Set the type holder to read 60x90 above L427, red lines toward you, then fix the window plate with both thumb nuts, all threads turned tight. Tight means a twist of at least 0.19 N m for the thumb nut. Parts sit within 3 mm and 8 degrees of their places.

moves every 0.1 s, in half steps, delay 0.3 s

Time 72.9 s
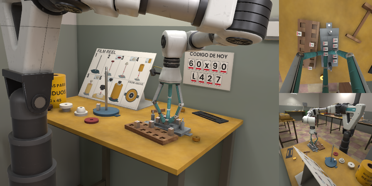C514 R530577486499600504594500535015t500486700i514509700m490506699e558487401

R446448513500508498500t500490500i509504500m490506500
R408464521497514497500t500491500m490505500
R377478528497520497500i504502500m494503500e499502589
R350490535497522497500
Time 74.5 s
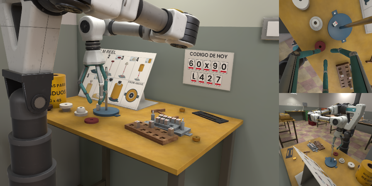C514 R457566507508600499600492494042t500473700i524514700m477514699e532495470

R544498604503526495500
R585504578503522495500
R590510554501518498500
R567524531501510498500
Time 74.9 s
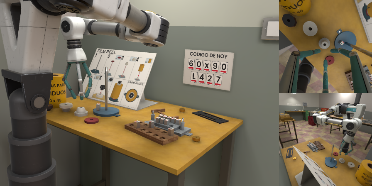C514 R440566524511599497597488479042t500473700i524514700m477514699e512495486

R541534517501506498500
R518534506
R505528503
hold
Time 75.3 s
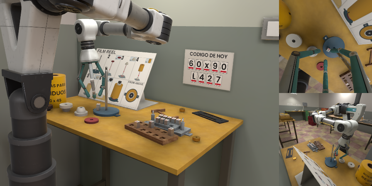C514 R454567535513599496594487469042t500473700i524514700m477514699e516493484

R496508499
hold
hold
hold
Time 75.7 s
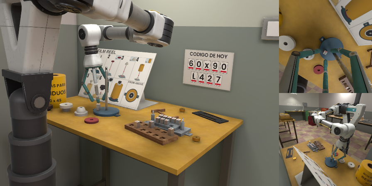C514 R456572535514599497594486468042t500473700i524514700m477514699e516495483

R500508498t500504500i497498500m502499500
R500518498502502500500t500509500i492495500m507496500
R500526498t500513500i489494500m510494500
R500526500t500506500i490495500m510494500
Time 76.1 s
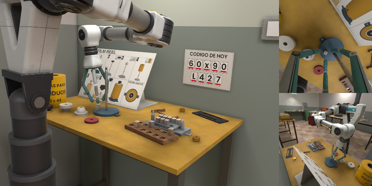C514 R456573535514599497594486468042t500473700i524514700m477514699e516495483

R498520500t500506500m504497500
R498514500t500502499i498499499
Rt500503499i496498498m503499499
Rt500501500i498499499m504499499
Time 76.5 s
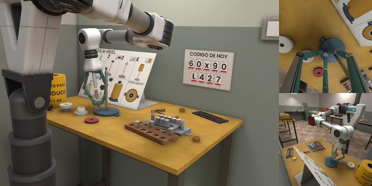C514 R457577535514599497593486467018t500485700i513507700m486507700e516497483

Ri498499500m505499500
Rt500501500i496498499m505498499
hold
Rt500501499
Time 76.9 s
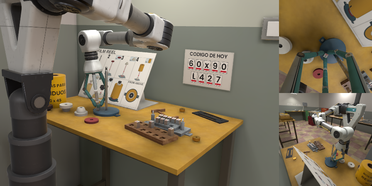C514 R457578535514599497593486467015t500488699i512507700m486507700e516498482

Rm504499498
hold
R498500499
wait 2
R498492499
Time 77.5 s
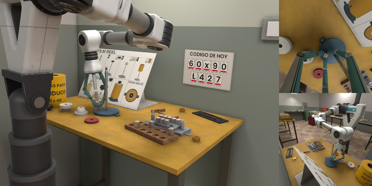C514 R457578535514599497593486467014t500488699i513506700m487506699e516498482

R498482499
R496462499
R494444500500502500500
R480432495502514500500e498480507
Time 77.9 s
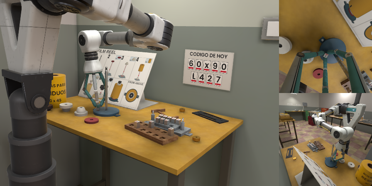C514 R457578535514599497593486467014t500488699i513506700m487506699e516498482

R462430487504530501500
R431444470507554502500e476492518
R409460450511578503500i495499498e474488521
R418478417512602505500e491506504
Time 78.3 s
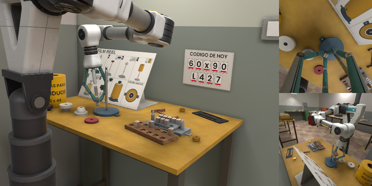C514 R456571535513599497593487465014t500488699i513506700m487506699e517495483

R447488387514620505500e520520481
R515496377512630507500e572512443
R578498384512636507500e614510404
R630498400511638510500m504499499
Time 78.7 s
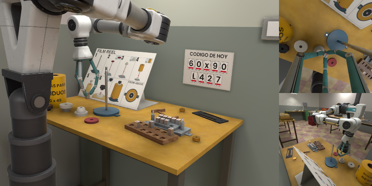C514 R444563528511599499573491432014t500488699i512506699m487506699e513493486

R653498413509638510500
R663498425507638511500
R665498432502636510500
R667498440500636510500
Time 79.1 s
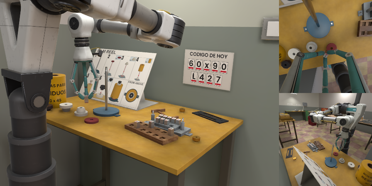C514 R451563510506600500508500400014t500488699i512506699m487506699e528496473

R667498444499636511500
R668498448499636511500
R671498451497636511500
R672498453495634512500
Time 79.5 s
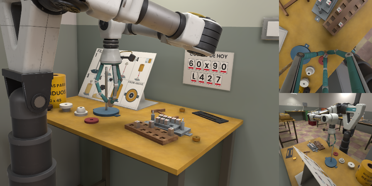C514 R478563498499600502436501423014t500488699i512506699m487507699e548499442

R668498456495632512500
R655500460494622510500
R635506464494606508500
R603518475493580506500i496500499
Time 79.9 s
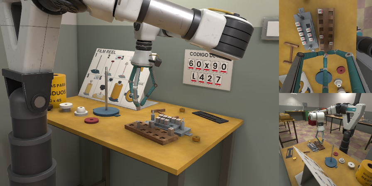C514 R506563490493600503401494489014t500488699i512506699m487507699e555498412

R570532483495556505500
R539544490497532503500
R516550496
R503544497
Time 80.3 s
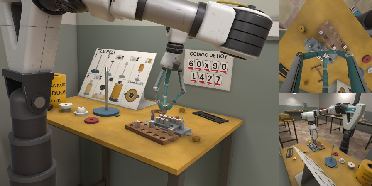C514 R529564484490599505414489550014t500488699i512506699m487506699e555495395

R498532500
R498518499i496499499
hold
hold
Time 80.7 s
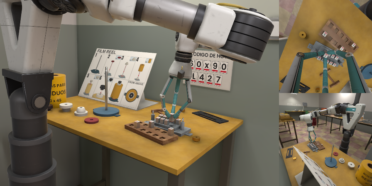C514 R534572483489599505422488562014t500488699i512506699m487507699e554497392

hold
hold
hold
hold
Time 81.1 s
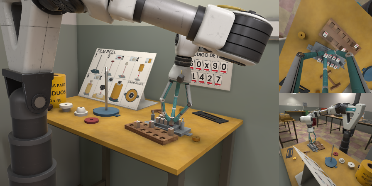C514 R534574483489599505422489562014t500488699i512506699m487507699e554498392

R496496501
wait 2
R496496501504502499500
R496496501506502499500
R496498501
R496502499
R496506501m504500499
R496510501
R498510500
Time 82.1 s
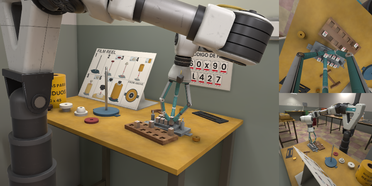C514 R534574483490599507423487562014t500488699i512506699m487507699e554498391

R498510499m504498499
R498508499
R496506499
R498502500500502500500m504499499
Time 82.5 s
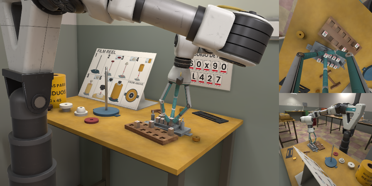C514 R534576483490599507422487562014t500488699i512506699m487507699e554499391

hold
R498498500
hold
Ri496498499
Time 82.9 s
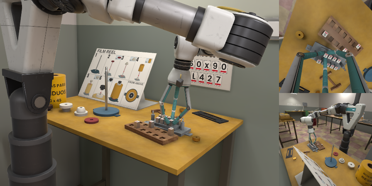C514 R534577483490599507423487562014t500488699i512506699m487506699e554499390

Rm505500499
Ri498499500m502500500
R496498501500498500500i500501500m500499500
R496494501t500499500i500501500m499500500
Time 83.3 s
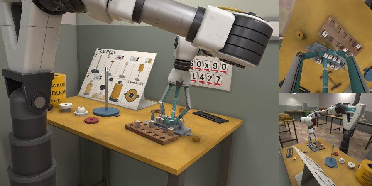C514 R534577483489599507423487563014t500488699i512506699m487506699e554499390

R496486501t500498500i501501500m498501500
R498470500t500497500i502501500
R500452500t500497500i503502500m498502500
R508440508501494498500t500493501i505503500m496503500
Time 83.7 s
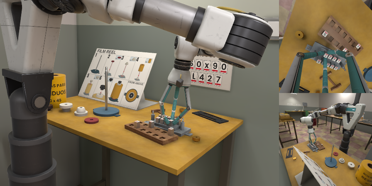C514 R534577483489599507423487562016t500488699i513507700m485507700e554499391

R520440524501482498500i504503500
R543450547501466496500t500495501
R567468572502446491500t500498500
R590482595501430489500
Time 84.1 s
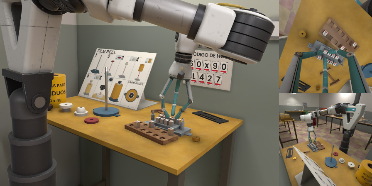C514 R535570484490599507421487561027t500481699i518509700m482510700e554497391

R606492612501416487500
R617494622501408487500
R620496625501404487500
R619496623501404487500
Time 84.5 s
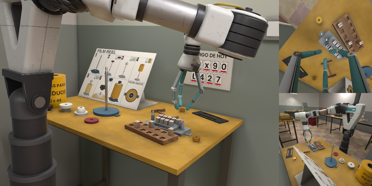C514 R547565496491599506406490534031t500478700i519511700m481510700e556496401

R616496618501408487500
R602500605499418488500
R582510583500434490500
R556524558500452492500
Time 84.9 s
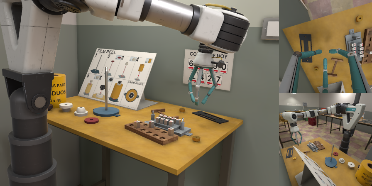C514 R567565516495600502402495482031t500478700i519511700m481510700e555494424

R533542535500470494500
R516554517
R505560505
R500552500
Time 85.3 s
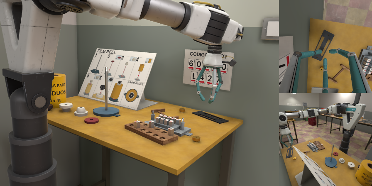C514 R580567529498600500415498448031t500478700i519511700m481510700e549490444

R498540500
R496524499
R496512501
R498502499
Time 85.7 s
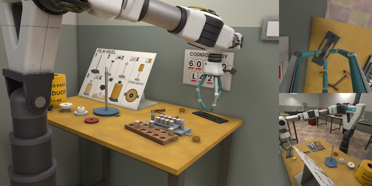C514 R582577531499600500417499445031t500478700i519511700m481510700e547493449

hold
hold
hold
hold
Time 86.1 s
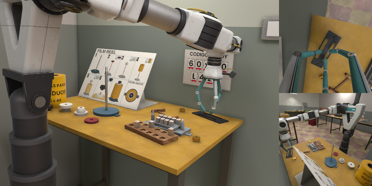C514 R582579531499600500417500445031t500478700i519511700m481510700e546495449

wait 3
R495502497
R493510496500500498500
R493516496
R495520497
R496520499
R496518499
R498512499
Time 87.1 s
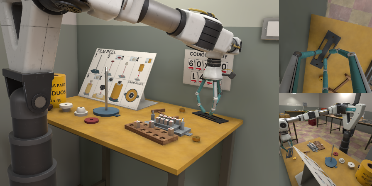C514 R582581530500600500417500445031t500478700i519511700m481510700e546495449

R498506499
hold
hold
hold
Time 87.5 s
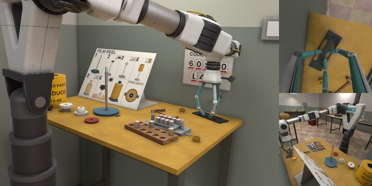C514 R582584530500600500417500445031t500478700i519511700m481510700e545497449

Rt500505500i495497500m506498500
hold
Rt500500499i495497500m506497500
Rt500499499i494497499m505496499
Rt500504499i496497498
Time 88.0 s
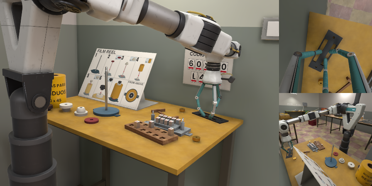C514 R582585530500600500417500445027t500480700i517510700m483510700e545497449

Rt500510499i493495497m507495497
R498498499t500510498i493495497m508494496
Rm506495497
Rt500507498i495495498m505495498
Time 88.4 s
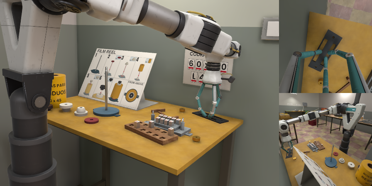C514 R582585530500600500417500445020t500479699i512508699m488508700e545497449

Ri494494497m506494497
Rt500508497i494494497m506494497
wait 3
R496498499
R496496499
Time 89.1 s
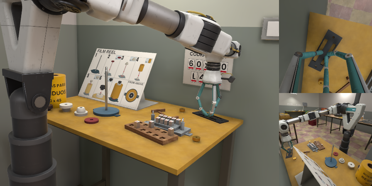C514 R582585530500600500417500445011t500483698i506507697m494507697e545497449

R496494499
R498490499
R498486499
R498480499
R496476499
R496474499
R496474501
R496472501
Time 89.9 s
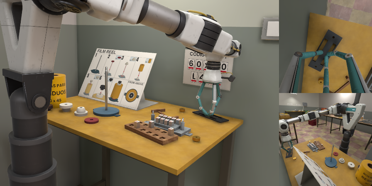C514 R582583530500600500417500445011t500483698i506507697m494507697e546496449

R498474499
R498478499
hold
hold
